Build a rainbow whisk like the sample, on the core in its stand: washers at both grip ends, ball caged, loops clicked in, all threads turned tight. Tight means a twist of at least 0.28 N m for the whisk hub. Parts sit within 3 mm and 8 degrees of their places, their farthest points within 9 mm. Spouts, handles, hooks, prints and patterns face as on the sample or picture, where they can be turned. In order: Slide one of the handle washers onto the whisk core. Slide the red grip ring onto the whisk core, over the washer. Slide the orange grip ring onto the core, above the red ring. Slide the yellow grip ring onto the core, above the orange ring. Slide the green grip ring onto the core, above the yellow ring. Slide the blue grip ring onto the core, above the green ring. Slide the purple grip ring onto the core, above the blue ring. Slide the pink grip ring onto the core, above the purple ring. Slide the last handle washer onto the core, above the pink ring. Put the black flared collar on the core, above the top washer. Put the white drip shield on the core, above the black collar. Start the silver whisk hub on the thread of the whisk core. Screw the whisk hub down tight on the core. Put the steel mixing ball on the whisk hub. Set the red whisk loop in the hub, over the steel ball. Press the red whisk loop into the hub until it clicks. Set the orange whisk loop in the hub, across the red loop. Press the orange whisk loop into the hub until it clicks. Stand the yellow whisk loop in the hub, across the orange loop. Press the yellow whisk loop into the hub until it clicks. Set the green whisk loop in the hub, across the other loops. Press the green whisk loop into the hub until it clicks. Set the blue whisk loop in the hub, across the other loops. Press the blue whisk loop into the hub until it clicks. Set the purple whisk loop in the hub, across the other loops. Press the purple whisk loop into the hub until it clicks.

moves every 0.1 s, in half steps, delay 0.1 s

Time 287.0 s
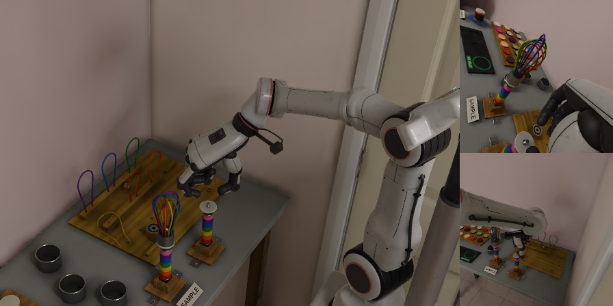C539 R504801583499600499403499476023t523536654i524598657m509562605r486558593l470556584e596702521

hold
R500500500500500500500
hold
R503498500
Rt501496505i500506507m499500506
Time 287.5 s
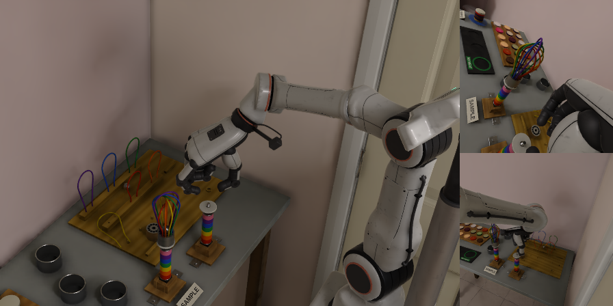C539 R504799583500600500403500476023t523535654i524598657m509562605r486557594l470555585e596702520

Rt501483517i501522518m498502528
Rt501464522i506539521m498531559
Rt499459515i506537512m500577563
Rt499469504i508525501m502574540
Rt498486499i506511498m502552512
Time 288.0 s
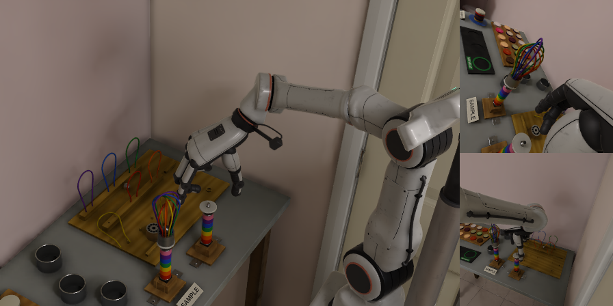C539 R504799583500600500403500476111t524495678i529642679m507613675r486557594l470555585e596702520

Rt498494498m501522500
hold
hold
hold
R499504502500498500500t500508502i500497501m500497500
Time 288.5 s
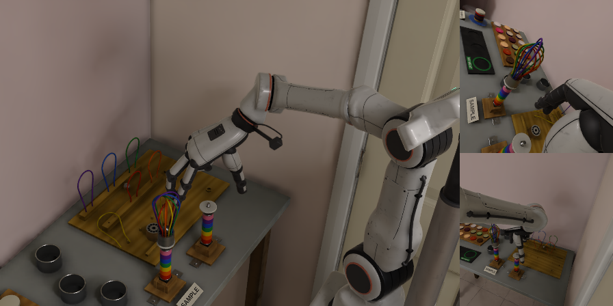C539 R504799583500600500403500476136t521485675i534647678m509649678r486557594l470555585e596702520

R495506503500496500500t500514502i500491501m500492500
R492508503500496500500t500516501i500489500m500489500
R492510503500496500500t500511500i500491499m500489500
R489514504500492500500t500509499i500492499m500488500
R484518507500490500500t500511500i500489500m500488500
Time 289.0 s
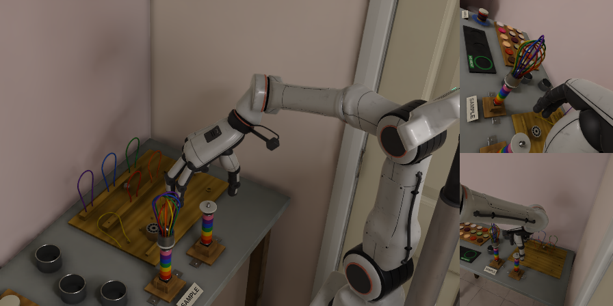C539 R502801584500600500404500472111t522503677i534634678m509636678r486557594l470555585e594702523

R479524509500488500500t500513500i500488500m500488500
R475528510500486500500t500512500i500488500m500488500
R472530511502486501500t500510500i500488500m500488500
R474530509500486503500t500509500i500488500m500488500
R474528509499484502500t500509500i500488500m500488500
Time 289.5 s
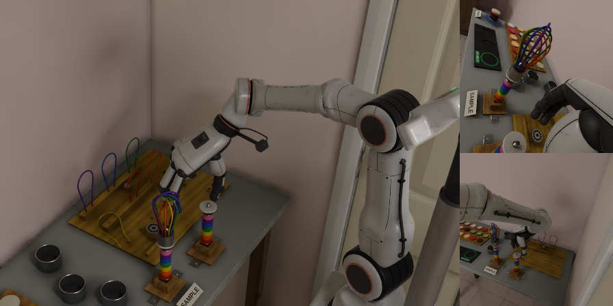C539 R495809586501600500408500460074t522520677i534615678m509616678r486557594l470555585e586703532

R474530512500484500500t500508500i500488500m500488500
R472530511502484501500t500509500i500495500m500489500
R474528509502484501500t500502500i500495500m500494500
R474528509499486502500t500503500i500497500m500497500
R472530508499486502500t500499500i500499500
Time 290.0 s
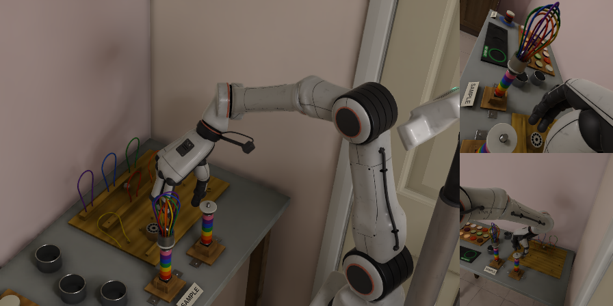C539 R488817589501600500416501446050t522530677i534602678m509600678r486557594l470555585e576706543

R472530508502484501500t500506499i500498499m500496499r500500499l500501499
R472528508502484501500t500502500i500499500m500499500r500500501l500501500
R472528508500484500500t500504499i500497500m500498499r501500500
R474530509500486500500t500510498i499494499m500496498r500500497l501500497
R474528509500486503500t499500500i501500500m500501500r500499500l501500500
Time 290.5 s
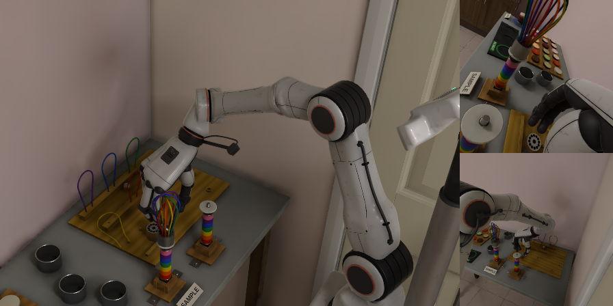C539 R479825592501600500424501435042t522535676i534598678m509597677r486557594l469556585e566712552

R475524508500486503500i500502500r500500501
R479520506502488501500
R483518504500490500500
R487514502500492500500
R492510503t501500500
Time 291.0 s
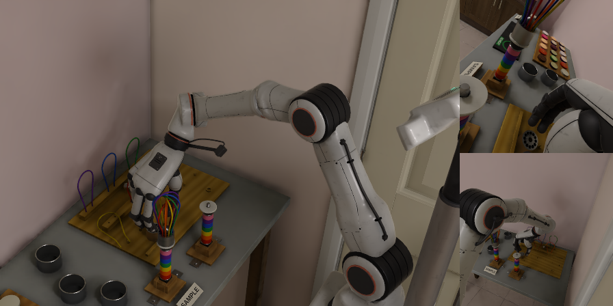C539 R473832593501600499432500426044t521534676i533599678m509599678r486557594l470556584e557719558

R492506503500496503500
R495506503500496503500
R497504500
R500500500
hold
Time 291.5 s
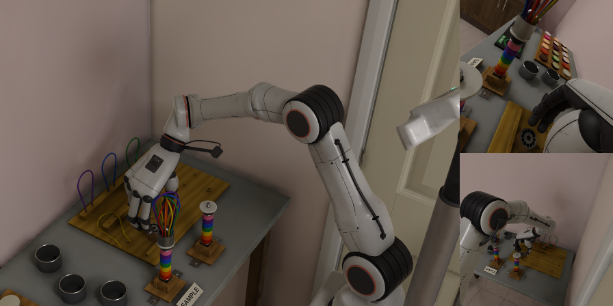C539 R471834594500600499435500424044t522534676i533599678m509599678r486557594l470556584e555721560

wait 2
R499506492
R498514487500498500500
R498524490
R500528497500500500500
R501524498
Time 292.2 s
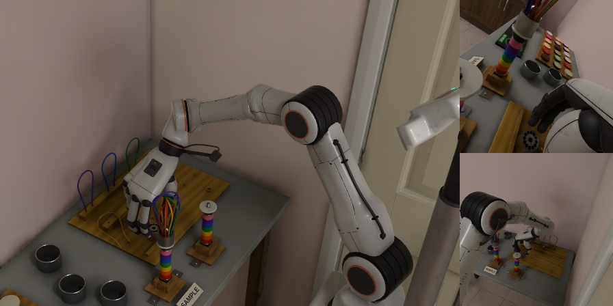C539 R471837593500600500435500424044t522534676i533599678m509599678r486557594l470556584e554722560

R503516497
R503506497
R503502500t500502500i500499500m500498500
Rt500504500i500496500m500496500
Rm500496500
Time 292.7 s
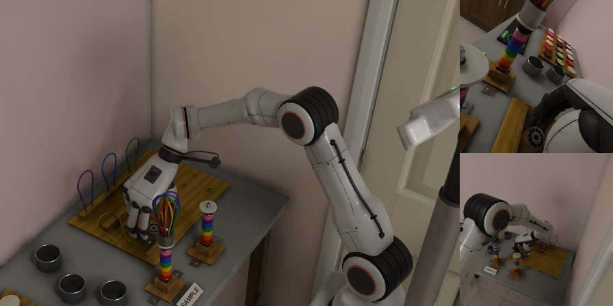C539 R471841592500600500435500424043t522534676i533599678m509598678r486557594l470556584e553723561

R501500498t500504500i500496500m500496500
Rt500503500i500496500m500496500
Rt500503500m500495500
Rt500498500i500496500m500501500
R502496501t500504499i500499500m500499499
